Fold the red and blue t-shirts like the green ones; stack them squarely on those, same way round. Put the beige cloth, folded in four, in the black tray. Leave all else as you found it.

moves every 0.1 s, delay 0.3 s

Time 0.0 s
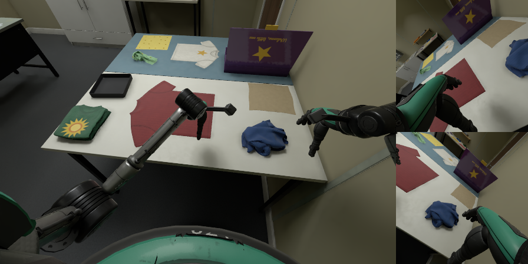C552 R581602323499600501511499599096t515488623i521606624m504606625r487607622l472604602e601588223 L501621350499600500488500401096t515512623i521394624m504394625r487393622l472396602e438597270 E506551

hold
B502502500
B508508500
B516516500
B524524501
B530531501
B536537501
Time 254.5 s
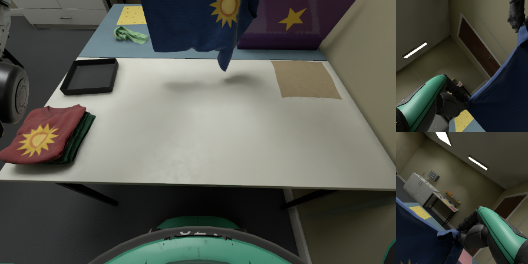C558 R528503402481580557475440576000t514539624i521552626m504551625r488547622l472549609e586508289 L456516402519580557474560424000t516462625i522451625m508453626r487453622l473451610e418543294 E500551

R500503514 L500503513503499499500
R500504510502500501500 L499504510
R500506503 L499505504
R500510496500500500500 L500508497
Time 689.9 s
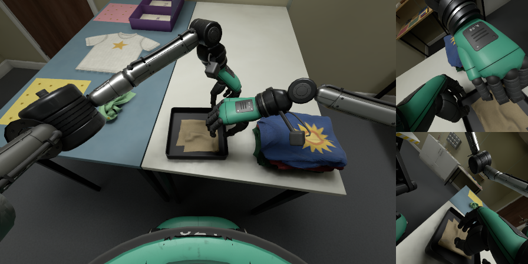C558 R514602311475596506403474500019t515529624i521564625m504563625r487563622l472565610e615550260 L515603337476597493403475500018t515469625i521436625m504437625r487436621l472435609e439560293 E500551

R497505500499500496500t500503500i500496500 L493505497500500495500i500505500
R496506499499500495500t500503500i500496500 L493506497500500495500t501494498i500503499
R496506500499500494500t499500500i500499500 L493506497500500494500t500499500i500502500
R496507500499500494500t500505498i500497499m500498499 L493508497500500494500t500496499i500502499m500501500
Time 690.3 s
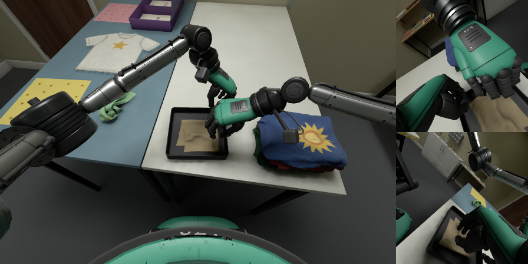C558 R513603311480598505402480500009t515534624i521559625m504557625r487557622l472558610e614551263 L513605336481598493402481500007t515464624i521442625m504443625r487442622l472441609e435563292 E500551

R497509500499499494500t500501500i500499500m500501500 L494509497500500494500t501490497i499506498m500503499
R497509500499499494500t500503500i500498500m500499500 L495509497500500494500t500501500i499500500m501500500
R498510500499500494500t501507498i500496499m500498499 L496509497500500493500t500497499i500502500m500501500
R498511499499500494500t502514495i499492497m500496498 L496511498500500493500t500505502i500498501m500499501
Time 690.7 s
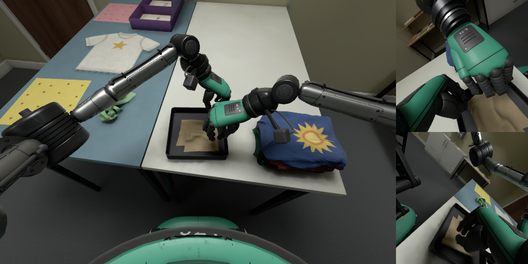C558 R512606311488599503401488501003t515537623i521555625m504555625r487556622l472558610e611552266 L511608335489599493401489500000t515460623i521445625m504444625r487443621l472442609e429567289 E500551

R498512499499500494500t500498501i500502500m500501500 L497512498500500494500
R498512500500500494500i500503501m500503501 L498512498500500494500
R499512500500500494500 L499512498500500494500m500499500
R499512499500500495500 L500512499500500495500e496504494
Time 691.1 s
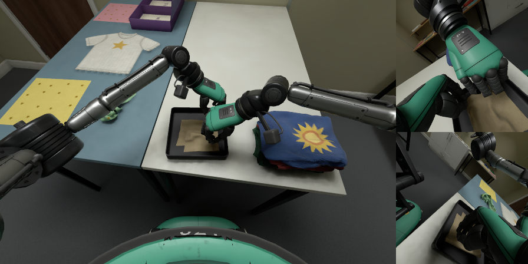C558 R511611311496600502400496500000t515543622i521553624m504553624r487556622l472558610e609553269 L509612334499600493400499500000t515460624i521445625m504445625r487443621l472442609e425571285 E500551

R499511500500500496500 L501511500500500497500
R501511500500500496500 L503510500500500498500
R502511499 L505511499500500498500
R503509499500500498500 L505508500500500498500
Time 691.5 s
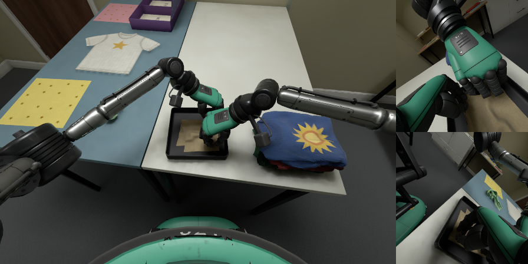C558 R511616311504600501400504500003t515538624i521556625m504556625r487556622l472558610e606554272 L509617334506600493400506500003t515462624i521444625m504444625r487443621l472442609e423574282 E500551

R503507500501500498500 L505507500500500498500
R502504500
hold
L500500500
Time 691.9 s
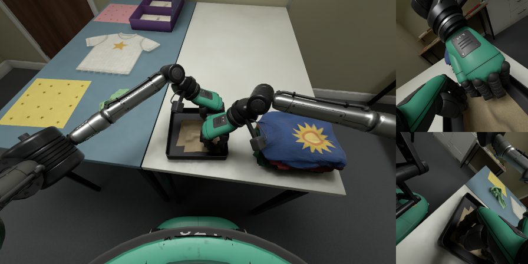C558 R512620311507600501400507500003t515538624i521556625m504556625r487556622l472558610e604555273 L511621334509599493400509500003t515462624i521444625m504444625r487443621l472442609e424576281 E500551

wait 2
R501500500
R501501500 L500501500
R500503500 L501503500
R500504500 L501504499
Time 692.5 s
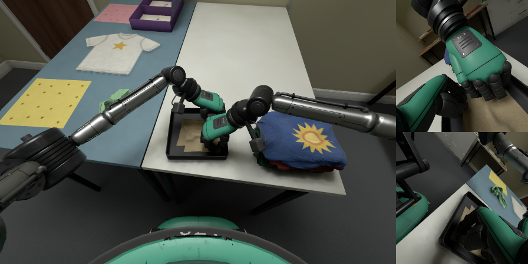C558 R512621311508600502400508500003t515538624i521556625m504556625r487556622l472558610e604556273 L512622334509599493400510500003t515462624i521444625m504444625r487443621l472442609e425576281 E500551

R500504500 L501503499
R501503500 L500503500
R501503500
R500502500 L500502500
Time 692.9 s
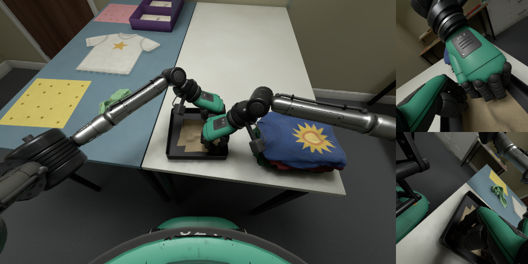C558 R512622311508600502400508500002t515539624i521556625m504556625r487556622l472558610e604556273 L512623334509599493400510500003t515462624i521444625m504444625r487443621l472442609e426577281 E500551

L501501500
Li501500500
hold
Lm500499501
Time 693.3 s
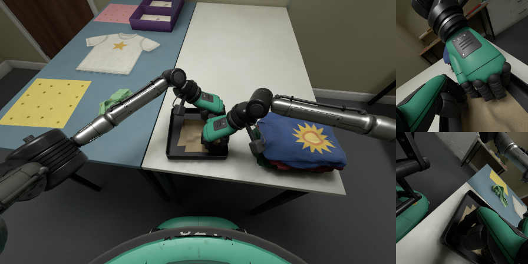C558 R512623311508600502400508500002t515538624i521555625m504556625r487556622l472558610e604557273 L512624334510599493400510500002t515462624i521445625m504445625r487443621l472442609e426577281 E500551

hold
Rm500501501 Lm500498501
Ri500501500
R500501500 L500501500i500498501
R500502500 L500502500
R500503500 L500503500m499497502
R501504500m499501501 L500504500
Rm499502501
Ri501502501 L501503500i500497501m500498501
Ri501503501 Lt500501500i500498500
